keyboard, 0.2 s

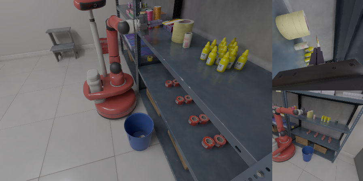R 135 213 847, 99 -10 -5, -10 -99 1, 1. Camera 1172, -3 66 75, 100 4 0

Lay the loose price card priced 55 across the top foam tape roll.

> d31 r15 w30 q5 j1 x1
